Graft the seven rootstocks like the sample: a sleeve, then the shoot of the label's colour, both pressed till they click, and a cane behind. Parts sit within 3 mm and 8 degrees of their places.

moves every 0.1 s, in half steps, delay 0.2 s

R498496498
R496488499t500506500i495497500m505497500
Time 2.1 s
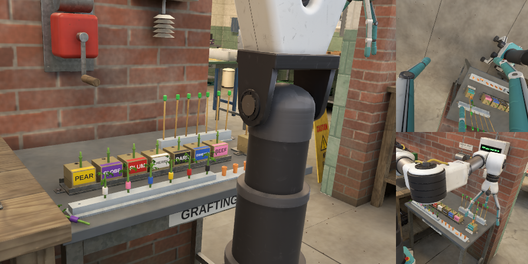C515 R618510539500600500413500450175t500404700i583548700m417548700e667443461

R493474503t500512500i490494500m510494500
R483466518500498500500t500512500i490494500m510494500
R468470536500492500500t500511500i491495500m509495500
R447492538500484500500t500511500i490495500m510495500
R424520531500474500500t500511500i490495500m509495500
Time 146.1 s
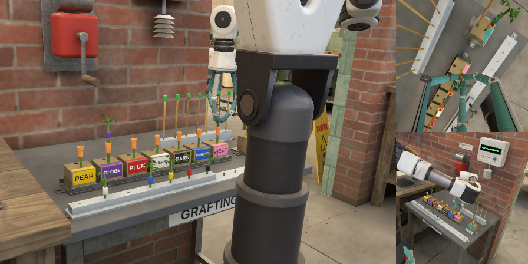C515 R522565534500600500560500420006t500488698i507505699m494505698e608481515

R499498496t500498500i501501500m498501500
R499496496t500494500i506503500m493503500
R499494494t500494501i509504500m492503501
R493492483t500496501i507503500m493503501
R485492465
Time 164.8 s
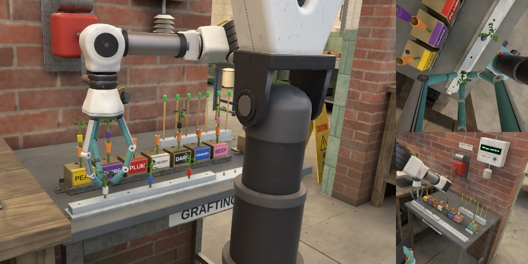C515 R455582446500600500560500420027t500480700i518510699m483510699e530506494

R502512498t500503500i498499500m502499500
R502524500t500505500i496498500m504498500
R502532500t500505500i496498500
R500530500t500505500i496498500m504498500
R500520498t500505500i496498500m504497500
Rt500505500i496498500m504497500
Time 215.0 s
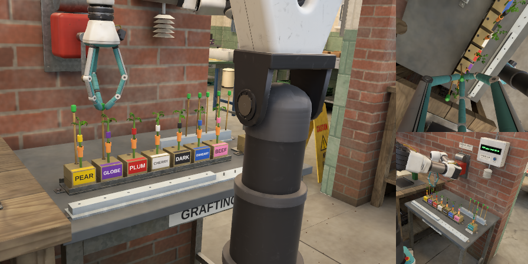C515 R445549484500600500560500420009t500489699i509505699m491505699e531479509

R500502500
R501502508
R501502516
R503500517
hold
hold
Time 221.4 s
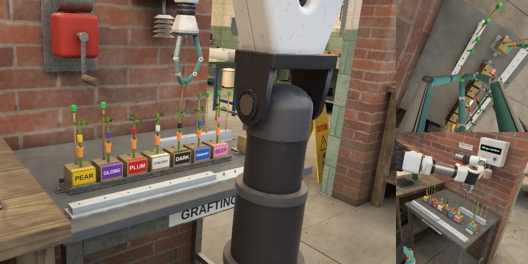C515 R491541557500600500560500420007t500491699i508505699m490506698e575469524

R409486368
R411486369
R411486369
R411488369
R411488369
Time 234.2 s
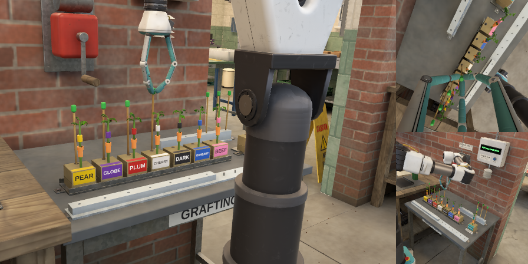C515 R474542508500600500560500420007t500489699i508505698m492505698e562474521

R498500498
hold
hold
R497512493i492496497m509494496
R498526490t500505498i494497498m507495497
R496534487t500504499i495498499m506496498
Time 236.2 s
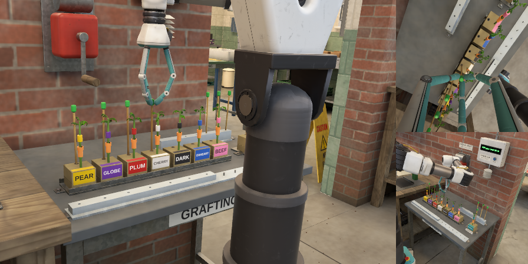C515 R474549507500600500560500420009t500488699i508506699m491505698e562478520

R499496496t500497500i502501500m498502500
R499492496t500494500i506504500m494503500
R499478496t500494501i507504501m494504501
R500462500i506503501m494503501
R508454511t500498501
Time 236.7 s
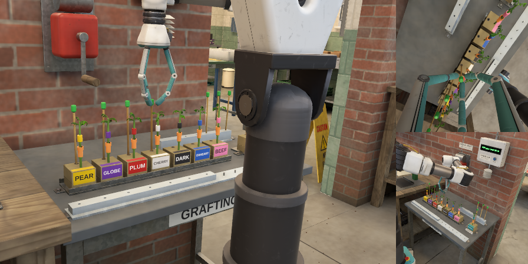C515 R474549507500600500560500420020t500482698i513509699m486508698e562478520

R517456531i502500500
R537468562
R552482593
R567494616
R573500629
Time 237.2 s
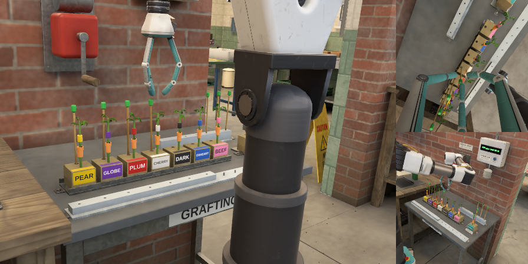C515 R477542512500600500560500420029t500479699i518510700m482510699e564474522

R574504633
R574506633
R576506633
R576506633
R576506635
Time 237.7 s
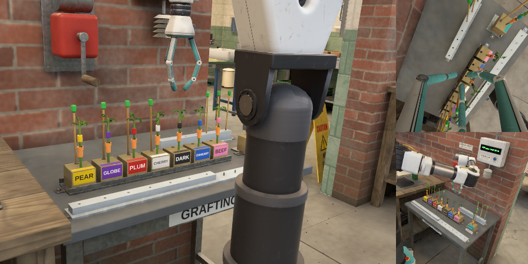C515 R491543537500600499560499420029t500479699i518510699m482510699e578472523

R574506633
R575506631
R570508622
R562510607
R550514585
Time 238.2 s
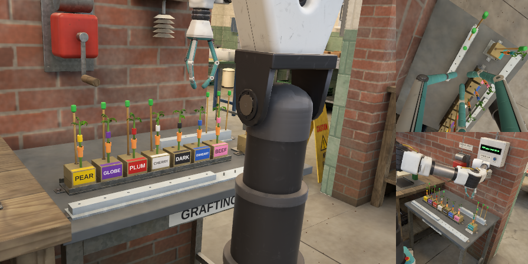C515 R504544561500600499560499420029t500479699i518510699m482510699e585470523

R532520554
R516524527
R507520509
hold
hold
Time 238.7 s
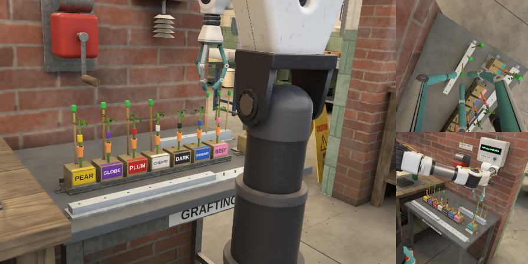C515 R513548578500600499560500420029t500479699i518510699m482510699e584470523

hold
hold
R499496496
hold
R499494496
R499494496
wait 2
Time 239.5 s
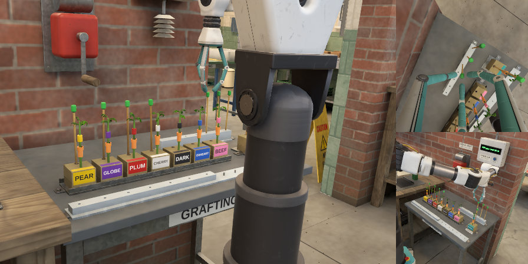C515 R514549578500600500560500420029t500479699i518510699m482510699e584470523

hold
R499510496t500506500i495497500m504498500
R501522496t500511500i490494500m509495500
R501528496t500503499i496497499m504498499
R500522498t500507498i490494497m510494497
Rt500503500i497499500m502499500
R499504496t500501500i498499500m501499500
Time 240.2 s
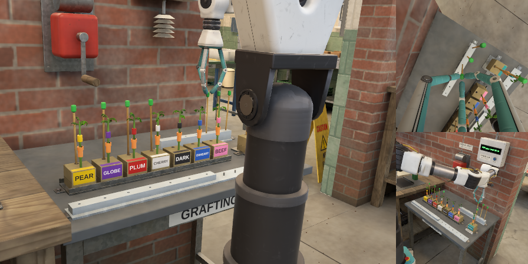C515 R514551578500600500560500420014t500487699i512507700m488507699e584471523

Rt500504499i494497498m505497498
Rt500507497i490494495m511494495
R501498496i491495496m510495496
Rt500508497i490495496m510494496
R504494499t500507498i491495497
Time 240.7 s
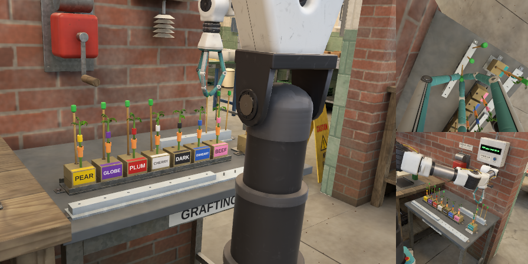C515 R514554578500600500560500420008t500489698i508504698m491505698e584472523

R504492499
R506484499
R504474499
R502458498
R501446496
R494438487
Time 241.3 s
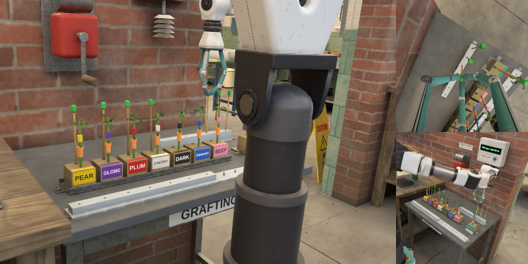C515 R514552578500600500560500420007t500489698i508505698m491506698e585471523

R484440471
R465450440
R447460411
R431470386
R425478373
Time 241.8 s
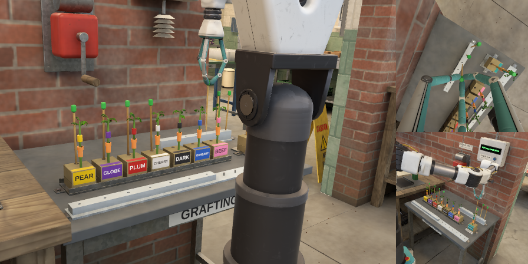C515 R514543576500600500560500420007t500489698i508505698m491506698e586468524

R420482366
R420486364
R418486364
R420486364
R426488375
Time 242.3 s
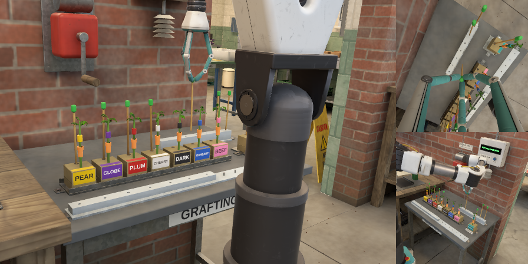C515 R499538552500600501560501420007t500489698i508505698m491505698e583468524

R436492389
R452500416
R467504440
R479506464
hold
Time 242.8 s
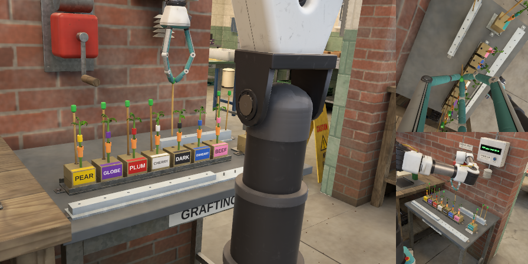C515 R485536530500600500560500420007t500489698i508505698m491505698e574470523

hold
hold
hold
Ri490495496
hold
R500498498
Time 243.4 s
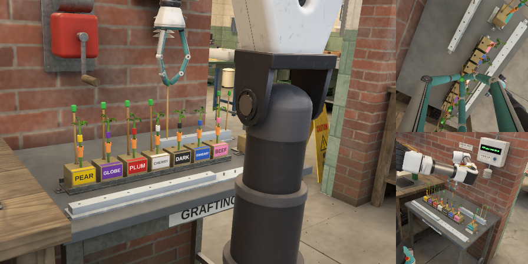C515 R483537525500600500560500420007t500489698i508505698m491505698e571471523

hold
R500500498
hold
hold
R503498492
R506498489
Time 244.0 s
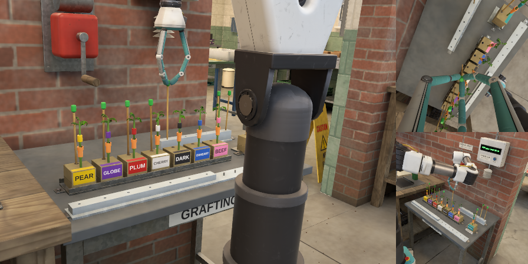C515 R483538526500600500560500420007t500489698i508505698m491505698e571471523

R511498479
R516500472
R521502467
R522506463
R519510471
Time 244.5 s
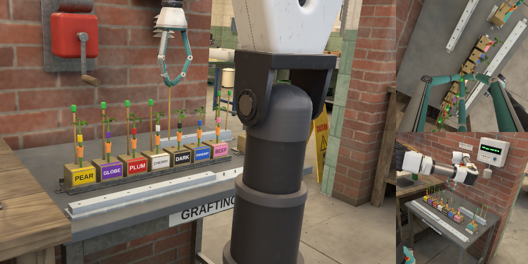C515 R485538523500600500560500420007t500489698i508505698m491505698e573471523

R512514478m511495497
R506518489
R501522494
hold
hold
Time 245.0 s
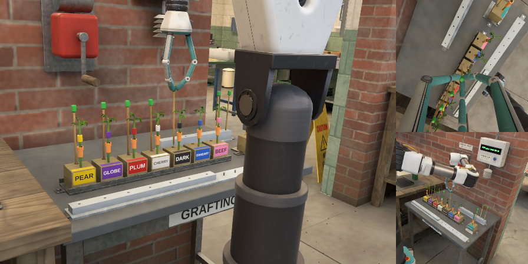C515 R488541519500600500560500420007t500490698i508505698m491506699e576473523

R500508498
hold
Ri491496497m510493496
R500506498
R500504498
R500490498
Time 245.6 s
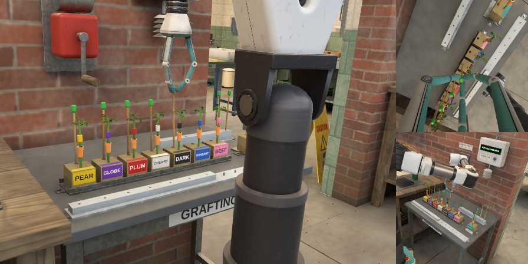C515 R488542519500600500560500420007t500490698i507504698m491506698e576474523

R498476502
R487472516
R475472531t499507498m510492495
R472482536
R472490534
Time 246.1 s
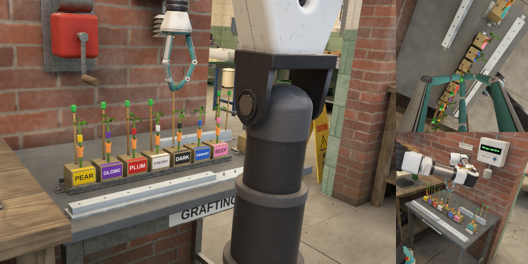C515 R487540519500600500560500420007t500489698i507505698m491506699e576473523

R480494521
hold
R496498501i492496497
hold
hold
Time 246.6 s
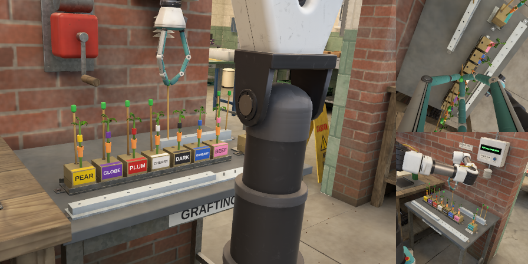C515 R483538525500600500560500420007t500489699i507504698m491506698e571471523

hold
R503498492
R506498489
R511498479t499508497i493496497m511492495
R514500472
R519502467
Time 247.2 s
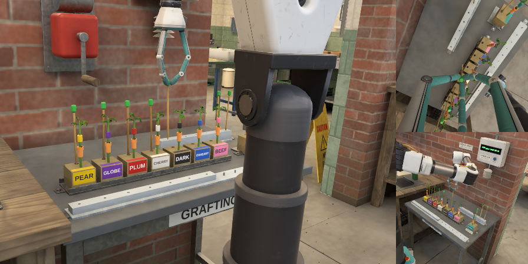C515 R483538525500600500560500420007t500489699i507504698m491506698e572471523

R522506463
R517510470
R511514479
R504518488
R501522494t499507498i493497498m510491495
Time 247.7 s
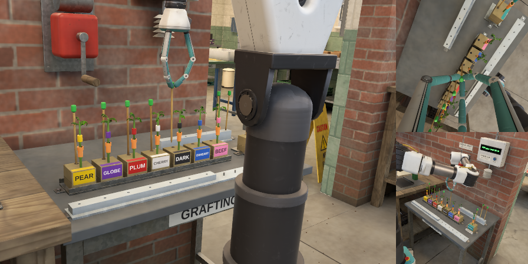C515 R487539520500600500560500420007t500489698i507504698m491506698e575472523

R501518496
hold
hold
hold
hold
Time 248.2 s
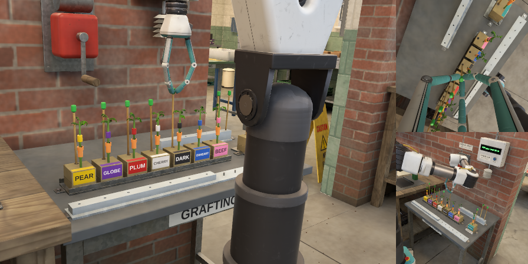C515 R487542519500600500560500420007t500489699i507504698m491505698e576474523

R505512497t499506498i495498499m508493497
R511524496t499505498i497499499m506494497
R513534496m505494497
R511532496t500504499i498499500
R507524497i498500500m504495498
R503516496t500503499
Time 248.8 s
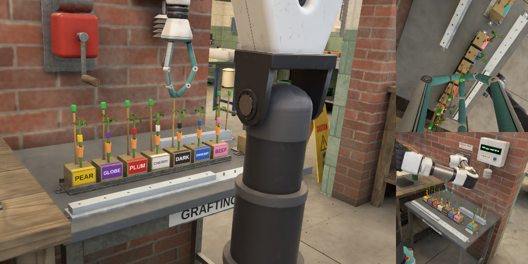C515 R489545519500600500560500420008t500489699i508505698m491505698e577475522

Rm504496498
Rt500503499i499499499m503497498
Rm503497499
hold
Rm505496499
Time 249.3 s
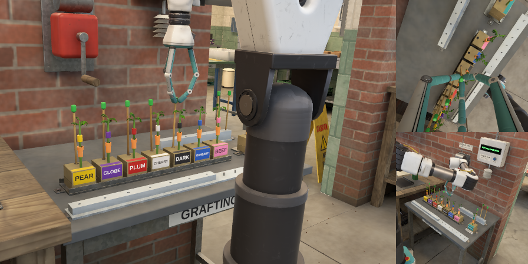C515 R490549518500600500560500420008t500489699i508505699m490505698e578477522

hold
Rt500502500m504497499
R498502498t500501500i499500500m501499500
Rt500499500i500501500m499500500
Ri501501500m498501500
R499498496t500498500i502501500m498501500
Rt500498500i503501500m497501500
R499490496t500494500i507504500m495503500
R498476498t500494500i508504500m495503500
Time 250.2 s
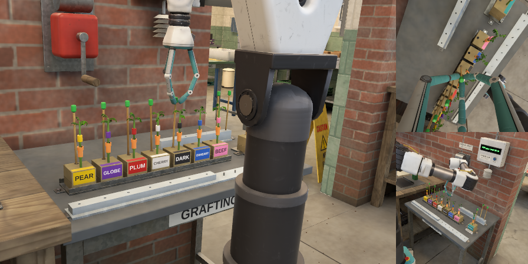C515 R489549519500600500560500420012t500487699i509506699m489506699e578477522

R497460495t500495500m496503500
R486452488i503501501m497502501
R470452473
R443464453t500499501
R418476439
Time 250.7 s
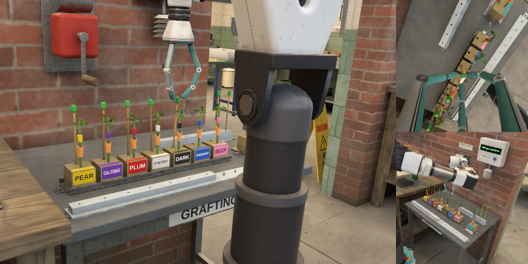C515 R489545518500600500560500420028t500480699i518510699m483510699e578475522

R415492434i501500500
R424504442
R450516458
R473522476
R490520488
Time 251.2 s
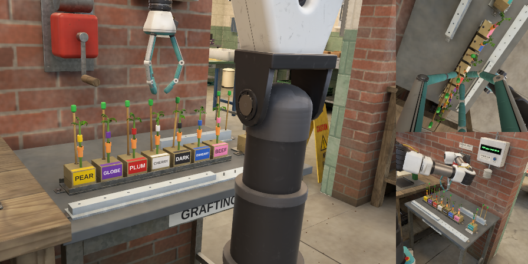C515 R476541508500600500560500420030t500479700i519510700m482511700e563475521

hold
hold
hold
hold
R500510498t500507500i495497500m505497500
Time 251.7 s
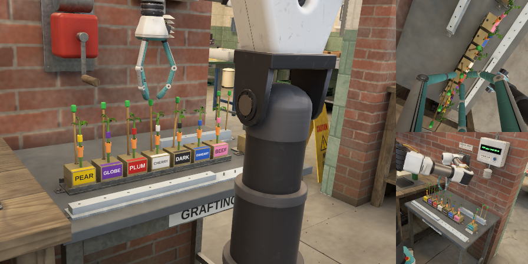C515 R473544506500600500560500420030t500479700i519511700m482511700e560476520

R500522500t500512500i490495500m510494500
R500526498t500504499i495497499m505497499
R500520498t500506498i492496498m508496498
R498512498t500503500i497498500m503499500
Rt500505499i496498499m504498499
Rt500504499i495497498m505497498
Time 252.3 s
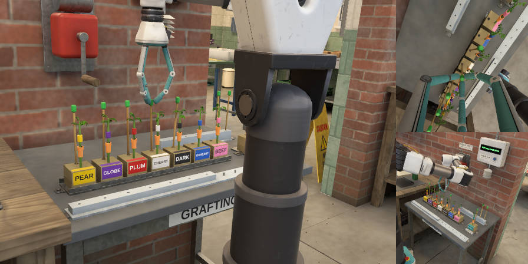C515 R473548506500600500560500420010t500488699i510506699m491506699e560478520

R501500496t500505498i493496497m507495497
R503500496m506496498
R507500497i494497498
hold
R505502497
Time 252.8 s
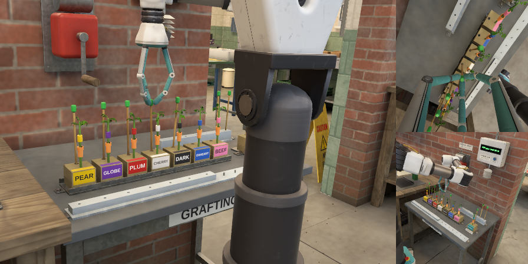C515 R473549506500600500560500420008t500490699i509505699m491505699e560478520

hold
R500502498
R501502508
R503502517
R503502519
hold
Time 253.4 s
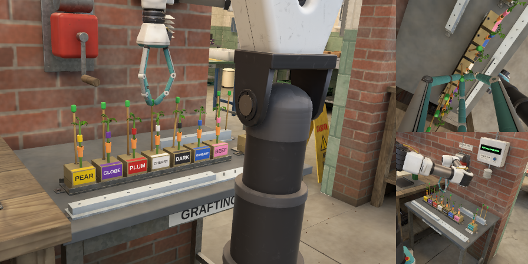C515 R474549506500600500560500420008t500490699i509506699m491505699e561479520

hold
hold
Rt500504499m507498498
hold
Rt500503500i496498499m505498499
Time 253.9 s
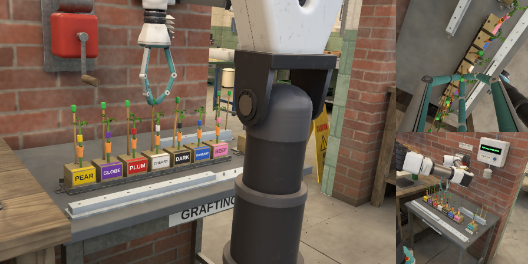C515 R474549508500600500560500420008t500490699i509506699m491505699e562478520

R498502498t500501500i499499500m501499500
Rt500499500i501500500m499500500
Ri501501500m499500500
Rt500498500i501501500m498501500
R500496498t500497500i502501500m498501500
R501492496t500494500i505503500m495503500
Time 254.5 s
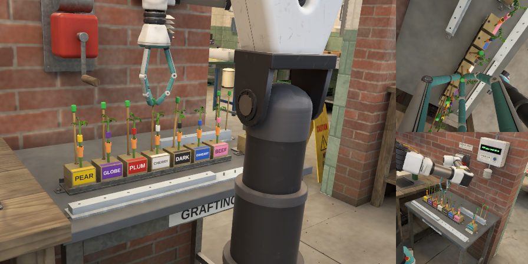C515 R474549509500600500560500420011t500489699i511506699m490506699e562478520

R500478498t500492500i506503500m493504500
R500462498i505503500
R511452506t500496500i503501500
R528450514i502501500
R556462533
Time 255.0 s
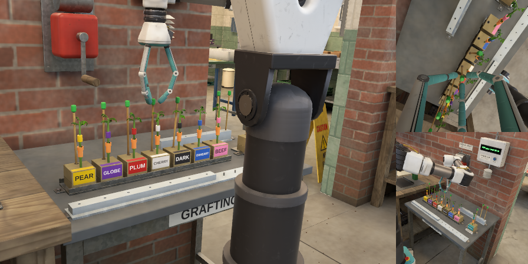C515 R474547509500600500560500420027t500480699i517510699m483510699e562477521

R578476547
R583492551
R572504544
R546516527
R524522514
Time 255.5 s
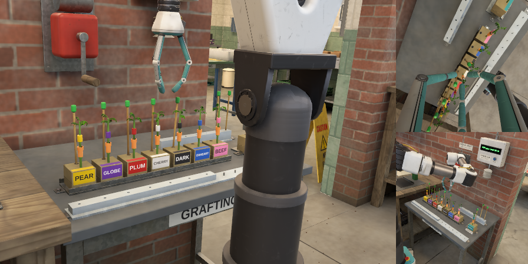C515 R484541515500600500560500420030t500479699i519511699m482511699e573474523

R508518503
hold
hold
hold
hold
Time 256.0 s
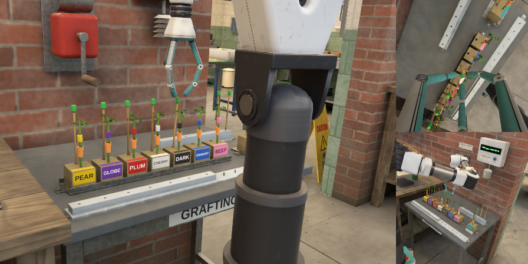C515 R490544519500600500560500420030t500479699i519511699m482511699e579475522

R500512498t500505500i496497500m505497500
R500524498t500510500i491495500m509494500
R500528498t500511500i490494500m509495500
R500522498t500504499i495497498m505497498
Rt500501500i499500500m501500500
Rt500502499i497498499m504498499
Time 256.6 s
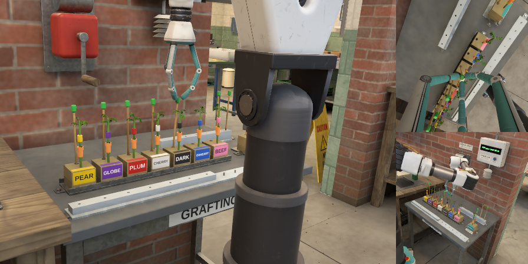C515 R490546519500600500560500420015t500486699i513507699m488507699e579476522

Rt500505499i494496499m506497499
hold
R499498494i494497498
R500498490m505497498
R498500490
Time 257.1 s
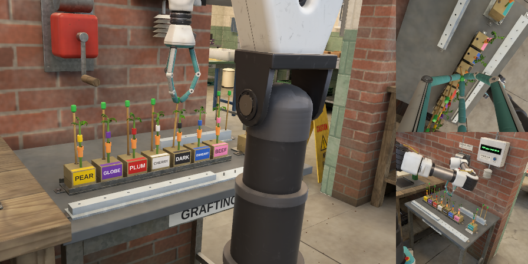C515 R490549519500600500560500420008t500489699i510505699m491505699e579477522

R499502492
hold
R496502497
R488502498
R480502499
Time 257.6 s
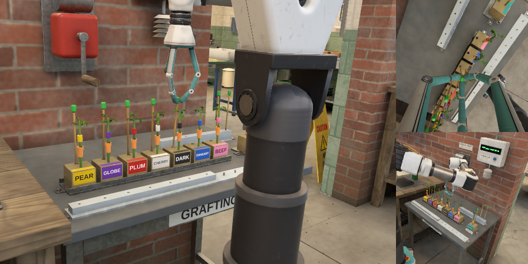C515 R490549518500600500560500420008t500490699i509505699m491505699e579477522

R480502499
hold
hold
hold
hold
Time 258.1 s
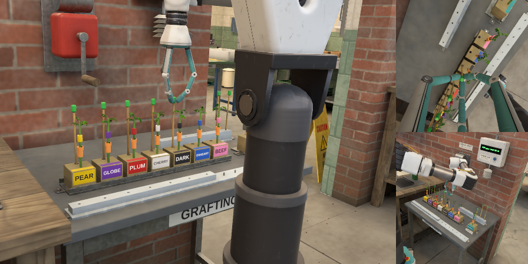C515 R488549518500600500560500420008t500489699i509505699m491505699e576477522

Rt500502499i497498499m503499499
R498502498t500500499i500500501m500500501
Rt500499500i501500500m499500500
Rt500498501i501501500m499501500
R498496498t500497500i502501499m498501499
R500492498t500497500i502502500m497502500
R500478498t500493500i507504500m492504500
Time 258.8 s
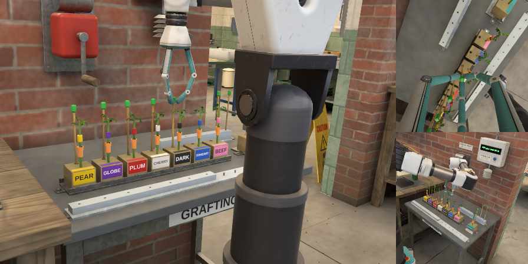C515 R487549519500600500560500420012t500487699i511506699m490506699e576477522

R500464500t500493500m493504500
R505454509t500495500m495503500
R514456525
R532466556
R547480586i501500500
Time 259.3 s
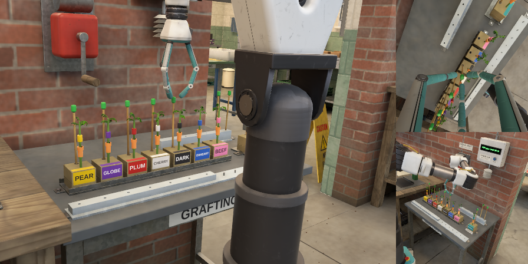C515 R488545519500600500560500420029t500479699i518510699m482510699e576475522

R560492609
R566500622
R569504626
R571506628
R571506630
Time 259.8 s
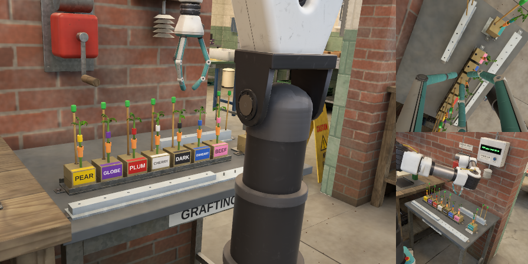C515 R497542537500600500560500420029t500479699i519510699m482510699e584472523

R571506628
R571506628
R569508628
R568508624
R565508617
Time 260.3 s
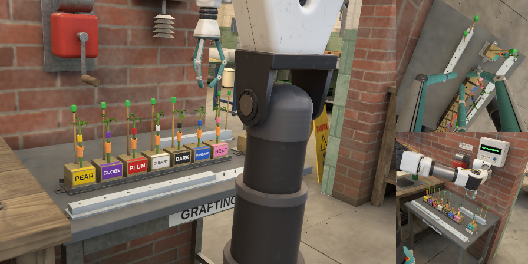C515 R510543561500600499560499420029t500479699i519510699m482510699e590470523

R555510600
R543514577
R527520547
R514522525
R507518507
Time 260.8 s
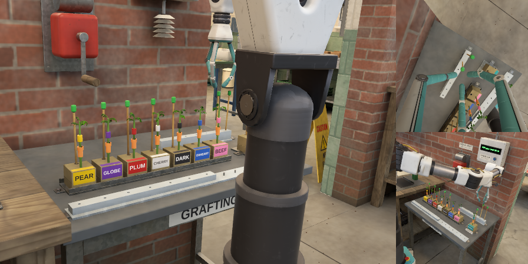C515 R522546584500600499560499420029t500479699i519510699m482510699e588469523

hold
hold
hold
hold
R498510498t500504500i496498500m504498500
R498522498t500509500i491495500m509495500
